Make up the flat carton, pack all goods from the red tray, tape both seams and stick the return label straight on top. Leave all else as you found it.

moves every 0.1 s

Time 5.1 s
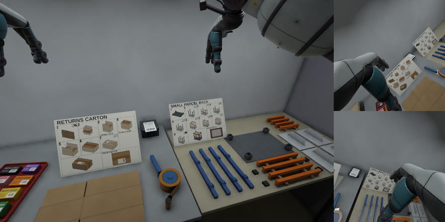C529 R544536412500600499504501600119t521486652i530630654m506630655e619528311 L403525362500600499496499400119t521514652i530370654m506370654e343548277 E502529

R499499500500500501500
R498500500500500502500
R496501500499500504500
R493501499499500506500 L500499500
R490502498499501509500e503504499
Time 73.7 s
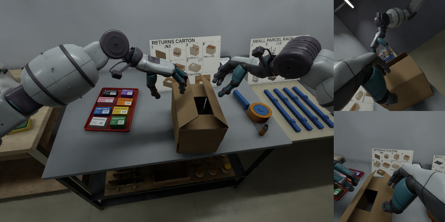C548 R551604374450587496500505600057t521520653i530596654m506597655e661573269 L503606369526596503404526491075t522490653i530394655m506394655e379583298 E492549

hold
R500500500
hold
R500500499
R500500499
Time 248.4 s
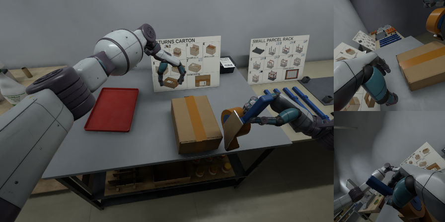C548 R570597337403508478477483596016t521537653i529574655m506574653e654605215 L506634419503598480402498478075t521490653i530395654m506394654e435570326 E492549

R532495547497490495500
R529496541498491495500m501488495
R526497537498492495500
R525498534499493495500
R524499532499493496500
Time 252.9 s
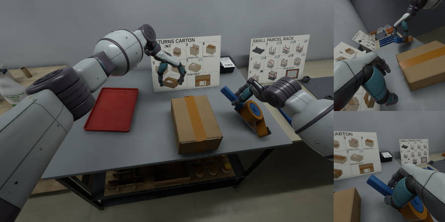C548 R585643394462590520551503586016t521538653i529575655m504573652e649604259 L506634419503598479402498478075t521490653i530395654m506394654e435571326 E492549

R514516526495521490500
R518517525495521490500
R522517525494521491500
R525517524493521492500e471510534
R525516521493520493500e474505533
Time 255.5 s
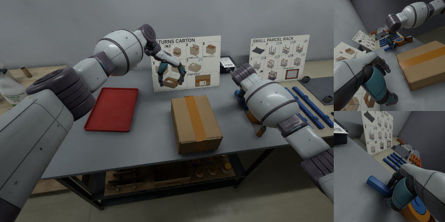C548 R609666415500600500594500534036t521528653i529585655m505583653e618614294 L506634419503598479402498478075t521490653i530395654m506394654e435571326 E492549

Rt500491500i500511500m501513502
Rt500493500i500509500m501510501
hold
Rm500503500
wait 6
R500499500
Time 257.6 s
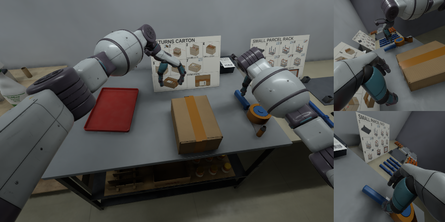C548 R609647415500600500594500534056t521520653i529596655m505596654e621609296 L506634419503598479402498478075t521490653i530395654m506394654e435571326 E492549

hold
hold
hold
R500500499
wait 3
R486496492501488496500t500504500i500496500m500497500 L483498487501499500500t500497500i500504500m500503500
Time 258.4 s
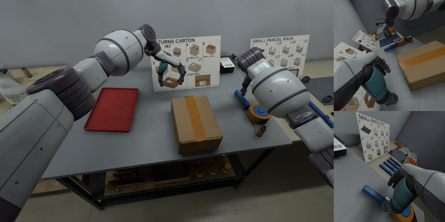C548 R609647415500600500594500535056t521520653i529596655m505596654e621609296 L506634419503598479402498478075t521490653i530395654m506394654e435571326 E492549

R472492484501476493500t500507500i500493500m500494500 L467496474502499500500t500494500i500507500m500506500e431510484
R462489477502469491500t500510500m500491500 L452495464503499500500t500491500i500510500m500509500e416511476
R458486475502466491500t500505500i501494500m500495500 L450491460503499499500t500490500i500510500m500510500e422507471
R458489474502464491500t500504500i501494500m500495500 L448493459502499499500t500490500i500511500m500511500e426507466
R460491475502464491500t500499500i500499500m500499500 L450494459501499499500t500490500i500511500m500511500e432505464
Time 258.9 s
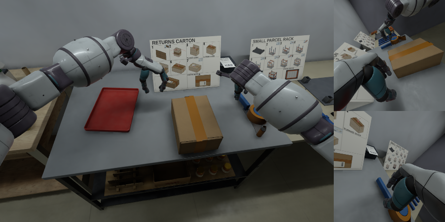C548 R591641404515599508558484580037t521529653i530585655m506587654e634606285 L483631401503599485403499476046t522476653i530410654m506409654e399575314 E492549

R460492475502464491500t501508498i500495498m500497499 L450496459501499499500t500491500i500511500m500511500e438503462
R459490475502463491500t500501500i500499500m500498500 L449494460502499500500t500490500i500510500m500511500e442500459
R459488474502463491500t500503500i500497500m500499500 L448493460502499500500t500490500i500505500m500510500e446497458
R460491472501464491500t501510498i500493499m500497499 L448494458501499500500t500490500i500505500m500505500e449497456
R460490474502464491500t500500501i500501500m500499500 L449494459501499499500t500496500m500503500e451495454
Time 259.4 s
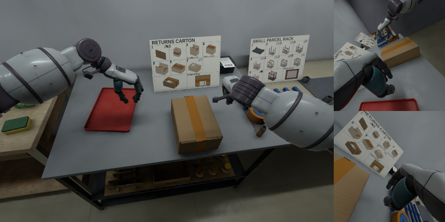C548 R571637391522595524496477597024t522537652i530579654m506583654e646597276 L458628380503599490403500474018t522462654i530422655m506423654e369575293 E492549

R461490475502463491500t499497501 L449493460502500499500t500500499i500501500m500501500e455493452
R461491475501463491500i500504501 L449494460502500500500t500496498i500503499m500502499e458491450
R461489475501463491500t500498500 L449494459501499500500t500498500i500501500m500501500e461489448
R461490474502463492500 L448494459501499500500t500497500i500502500m500501500e464487447
R462490475502463492500 L448494459502499500500t500494499i500504499m500502500e467486445
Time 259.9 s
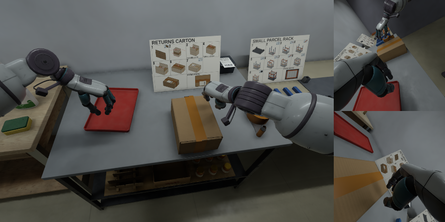C548 R550631379517590540435479573031t521532653i530584655m506584654e654586274 L432625360504600494404502473013t522459653i530425654m506425654e348570267 E492549

R463490475502464491500 L449493460502499500500t501488497i500508498m500504499e470483445
R463490476501464491500 L450495459502499500500t499502501i500498501m500499501e473481444
R462490476501464491500 L449494460t499506502m500497501e476479443
R462489477501463491500 L449494460502499500500i500495501e480477443
R462489477501463491500 L449494460502499500500e483473442
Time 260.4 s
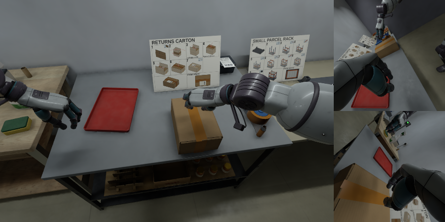C548 R530626367502587550402492518032t521532653i530584655m506584654e654576280 L406622339503600499404503471014t521459653i530425655m506424655e334560237 E492549

R463489477501464491500 L450495459502499500500
R472492483501473493500 L462494470
R486496492500486497500 L482498485
hold
R501501502499499500500
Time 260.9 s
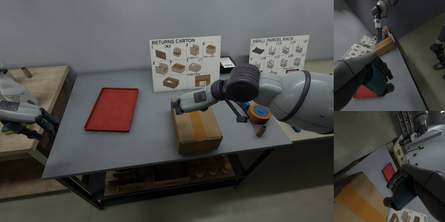C548 R521623361493586551401500487032t521532653i530584655m506584654e651574288 L394621330504600501405504470014t521459653i530425654m506424655e330551220 E492549

L501500501
hold
hold
hold
R500500500 L499500500
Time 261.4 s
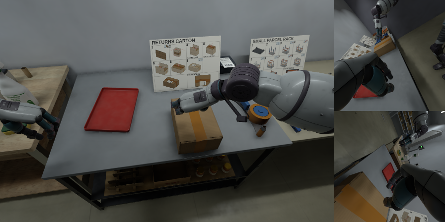C548 R521623361493586551401500487032t521532653i530584655m506584654e650574288 L394621330504600501405504470014t521459653i530425654m506424655e330551221 E492549

L499500500
hold
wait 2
B501498500
R500500500 B502495500
B503492500
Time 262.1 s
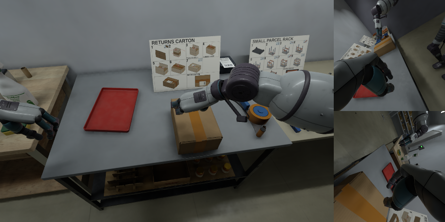C548 R521623361493586551401500487032t521532653i530584655m506584654e651574289 L394621329504600501405504470014t521459653i530425654m506424655e331551220 E492549

B504488500
B506485500
B507481500
B508478500
B509475500
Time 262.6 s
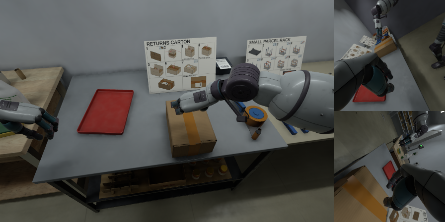C548 R521623361493586551401500487032t521532653i530584655m505584654e651574288 L394621329504600501405504470014t521459653i530425654m506424655e331551220 E492549

B510473500
B511471500
B512468500
B513466500
B513464500
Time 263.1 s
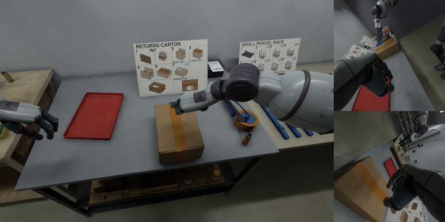C548 R521623361493586551401500487032t521532653i530584655m506584654e651574288 L394621329504600501405504470014t521459653i530425654m506424655e331551220 E492549

B514462500
B514461500
B515460500
B515459500
B515458500
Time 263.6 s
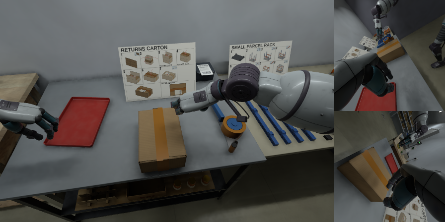C548 R521623361493586551401500487032t521532653i530584655m506584654e650574288 L394620329504600501405504470014t521459653i530425654m506424655e330551220 E492549

B515458500
B516458500
B516459500
B515459500
B515460500
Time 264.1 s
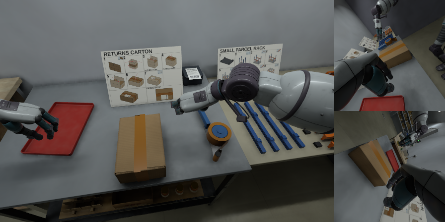C548 R521623361493586550401500487032t521532653i530584655m506584654e650574288 L394621329504600501405504470014t521459653i530425654m506424655e330551220 E492549

B514461500
B514463500
B513464500
B513466500
B512468500
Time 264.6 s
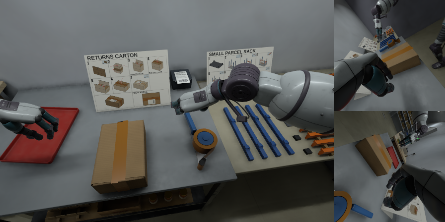C548 R521623361493586550401500487032t521532653i530584655m506584654e650574288 L394620329503600501405504470014t521459653i530425654m506424655e330551220 E492549

B511471500
B510473500
B509476500
B508479500
B506482500
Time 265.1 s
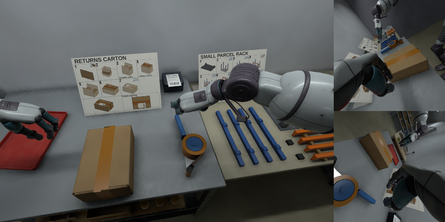C548 R521623361493586550401500487032t521532653i530584655m506584654e650574288 L393620329503600501405503470014t521459653i530425654m506424655e330551220 E492549

B505485500
B504489500
B503493500
B502496500
hold
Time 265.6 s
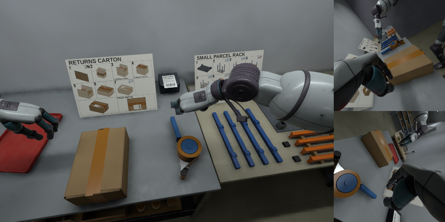C548 R521623361493586550401500487032t521532653i530584655m506584654e650574288 L393620329503600501405503470014t521459653i530425654m506424655e330551220 E492549

hold
hold
hold
hold
hold
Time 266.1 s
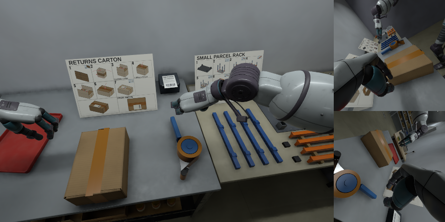C548 R521623361493586550401500487032t521532653i530584655m506584654e650574288 L394620329504600501405504470014t521459653i530425654m506424655e330551220 E492549

R496508516505492491500
R492516533510483482500
R489520542512479478500
R489520543513479477500
R490519542513479477500
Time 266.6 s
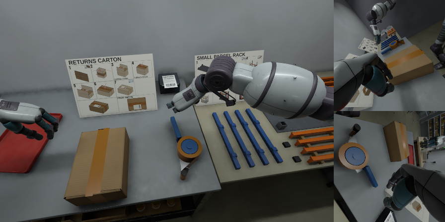C548 R517631378501577564414534461032t521532653i530584655m506584654e639577302 L394621329503600500405503470014t521459653i530424654m506424655e331551220 E492549

R491519541513479477500
R491519540513479477500e465497533
R491520541513479477500
R491520542513479477500
R492521541513479477500
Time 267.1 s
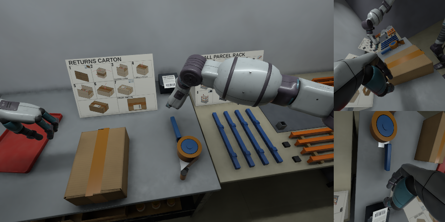C548 R513640400500560580454571447032t521532653i530584655m506584654e621576318 L394621329503600501405503470014t521459653i530425654m506424655e330551220 E492549

R492520541513479477500
R492520541514479477500
R492520541514479477500
R493519539512480479500
R496512526508487486500
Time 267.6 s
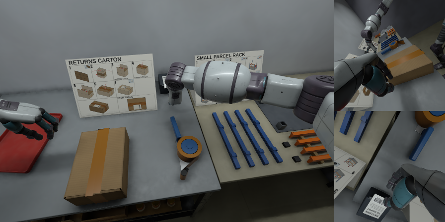C548 R509649421488544589503590456032t521532653i530584655m506584654e605576328 L394620329503600501405503470014t521459653i530424654m506424655e330551220 E492549

hold
hold
hold
hold
hold
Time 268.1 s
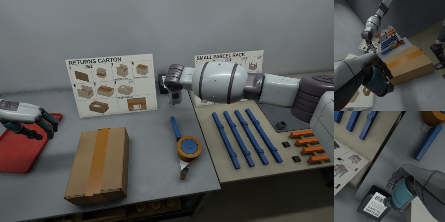C548 R508650422487542590506591458032t521532653i530584655m506584654e603576329 L394620329504600501405504470014t521459653i530424654m506424655e330551220 E492549

R500501501
R500501501
hold
hold
R499505510
R497510519
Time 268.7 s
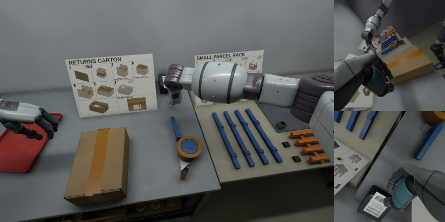C548 R508650423487542590506591458032t521532653i530584655m506584654e602576329 L394620329504600501405504470014t521459653i530424654m506424655e330551220 E492549

R496511522e484501507
R496508519
R498503516
R498502512500499500500
R499501507
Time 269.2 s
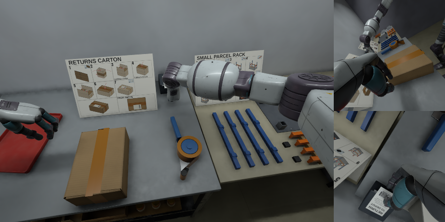C548 R507654432487542590506591458032t521532653i530584655m506584654e595577332 L394620329504600501405504470014t521459653i530424654m506424655e330551220 E492549

R500501503
hold
hold
Rt500502500i500498500m500499500
Rt500506500i500495500m500495500
Ri500495500
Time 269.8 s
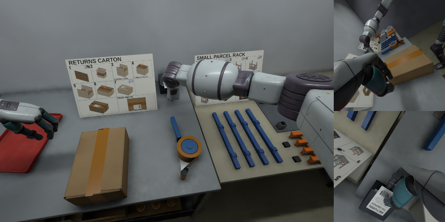C548 R507654433487542590506591458025t522536653i530580655m506581654e595577332 L394620329504600501405504470014t521459653i530425654m506424655e330551220 E492549

Rt500505500i500494500m500495500
Rt500504500i500494500m500495500
Rt500504500i500494500m500495500
Rt500504500i500494500m500495500
Rt500505500i500494500m500495500
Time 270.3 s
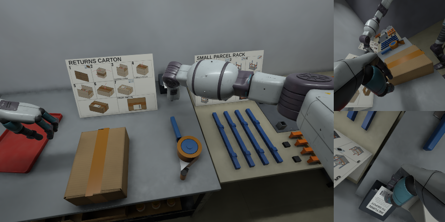C548 R507654433487542590506591458010t522542653i530571655m506573654e595577332 L394620329504600501405504470014t521459653i530425654m506424655e330551220 E492549

Rt500505500i500494500m500495500
Rt499505500i500494500m500495500
Rt499505500m500495500
Rt500501500m500498500
Rt501507498i499494498m500499499
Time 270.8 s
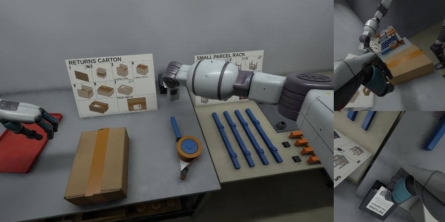C548 R507654433487542590506591458000t521546654i530566655m506567655e595577332 L394620329504600501405504470014t521459653i530424654m506424655e330551220 E492549

Rt501513495i499490496m501498498
Rt502518493i499488494m501496497
Ri500489495
Rt502517494i500488496m500496499
hold
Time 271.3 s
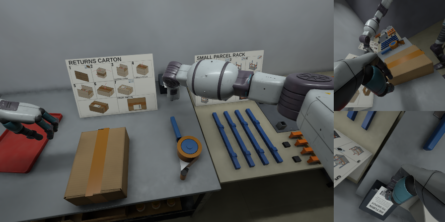C548 R507654433487542590506591458000t522548653i530564655m506566653e595577332 L394620329504600501405504470014t521459653i530425654m506424655e330551220 E492549

hold
R500495500
R500489500
R500485499
R500483498
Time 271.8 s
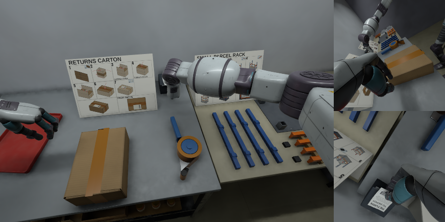C548 R507650433487542590506591458000t522548653i530563655m506566654e596575332 L394620329504600501405504470014t521459653i530424654m506424655e330551220 E492549

R501480495
R502476491
R502474486
R502473484
R501473481
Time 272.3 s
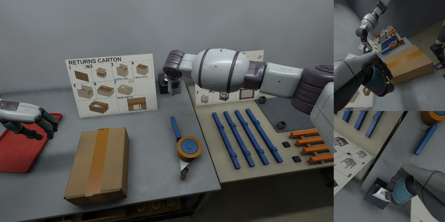C548 R508637427486542590506591458000t522548653i530563655m506566654e601570331 L394620329504600501405504470014t521459653i530424654m506424655e330551220 E492549

R499473478
R497476472
R495478466e512489497
R492480460499501501500e511490497
R490480456
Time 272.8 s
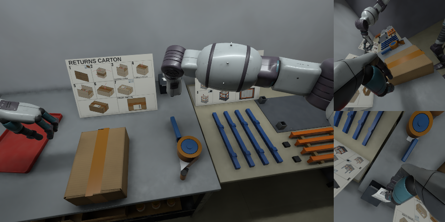C548 R505625410487542590505591458000t522548653i530563655m506566654e608565330 L394620329504600501405504470014t521459653i530425654m506424655e330551220 E492549

R489483453
R490484453499500501500
R489484453
R488484453
R485486453499501501500
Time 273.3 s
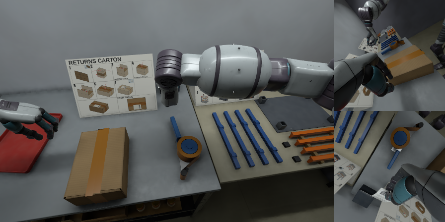C548 R500617386486543589504590457000t522548653i530563655m506566654e611564328 L394620329504600501405504470014t521459653i530424654m506424655e330551220 E492549

R483488454
R480491455499500501500e487500507
R478493456498500501500e483501509
R476495456498501502500e478504510
R473496457
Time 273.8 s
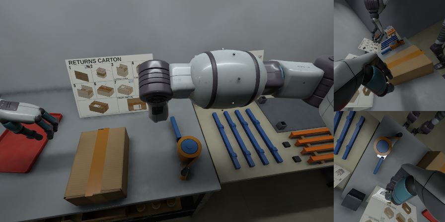C548 R489612363486544589501590455000t522548653i530563655m506566654e604564332 L394620329504600501405504470014t521459653i530425654m506424655e330551220 E492549

R471498458499500502500
R469499458498500502500
R469501458498501502500
R469500459498501502500
R469501459
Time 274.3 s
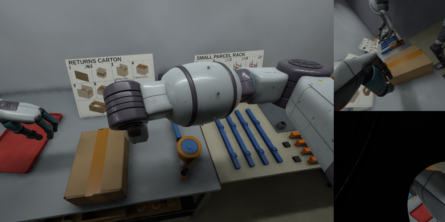C548 R474612341485546588498588453000t522548653i530563655m506566654e586570337 L394620329503600501405503470014t521459653i530425654m506424655e330551220 E492549

R469500459498500502500
R469500458
R469500458498500502500e451499507
R469500458498501502500e449489508
R468500459498501502500e448480507
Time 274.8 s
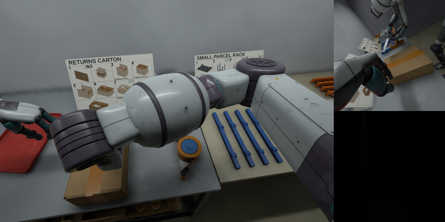C548 R458612320484547587495587452000t522548653i530563655m506566654e561571341 L394620329503600501405503470014t521459653i530425654m506424655e330551220 E492549

R468501461498500502500e448482505
R469503465498500502500e451493500
R468508473498500502500
R467511484498500502500
R466518497498500502500
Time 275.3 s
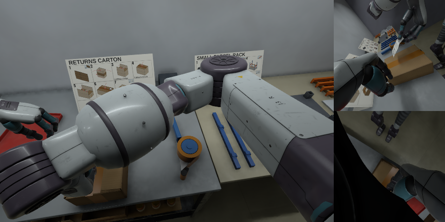C548 R441616306484549586492586450000t522548653i530563655m506566654e537569340 L394620329504600501405504470014t521459653i530425654m506424655e330551220 E492549

R464524508498500502500
R463528515
R465527517499500502500
R478518512
R492507505t503518494i499490496m500496498
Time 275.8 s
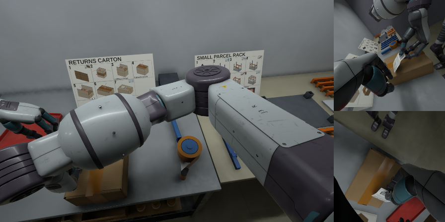C548 R426627312484550585490585448000t522548653i530563655m506566654e528575337 L394620329504600501405504470014t521459653i530425654m506424655e331551220 E492549

hold
hold
hold
hold
R500505499 L517506503
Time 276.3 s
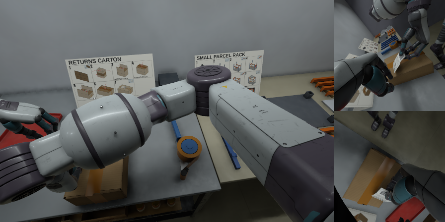C548 R426627312483550585489585448000t522548653i530563655m506566654e529575337 L394620329503600501405504470014t521459653i530425654m506424655e330551220 E492549

R502510498 L534511505
R503514497 L543514506
R503513498 L540513505
R501513497 L533515502
R500513496 L528516500
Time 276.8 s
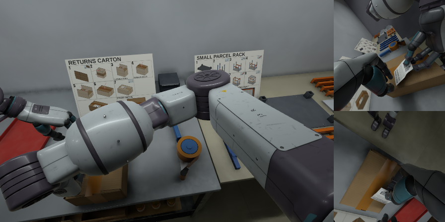C548 R427634311483550585489585448000t522548653i530563655m506566654e529578336 L413628331503600500405503470014t521459653i530424654m506424655e332558229 E492549

R500513495499499500500 L524516499
R500513496 L522517498e503507509
R501511498 L519518497
R501509498 L516518498
L509520497
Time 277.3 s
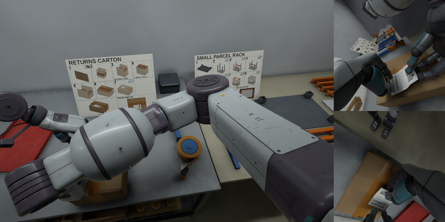C548 R427640309482550585490585448000t522548653i530563655m506566654e530582335 L423637330503600500405503470014t521459653i530424654m506424655e334563234 E492549

L503519497
R499500500 L500516498
L500513499
L500508499
Lt500501500
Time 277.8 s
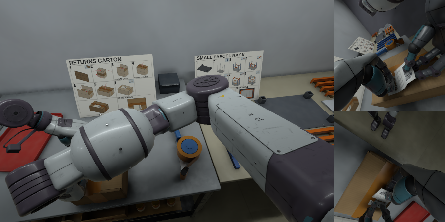C548 R427640310482550585490585448000t522548653i530562655m506567654e530582335 L423642330503600501405503470014t521458653i530424654m506424655e334565234 E492549

L500508500
hold
Rt502513496i499493497m500495498
R500498500t501504499i500498499m500498499 Lt500502500
Rt500499500i500501500m500501500 L500507500t500502501
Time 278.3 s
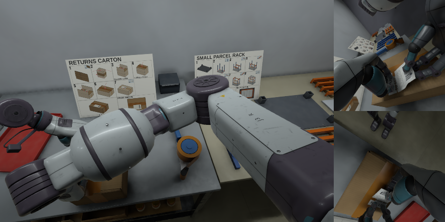C548 R427640309482550585490585448000t521548653i530563655m505567654e530582335 L423642330503600500405503470014t521459652i530424654m506424655e334565234 E492549

R500497500
R500497500t500499500i500501500m500501500 Lt500502501
R500496500i500501500
Rt500497500i500503500m500502500 Lt500503501
R500497499t500494500i500510500m500506499
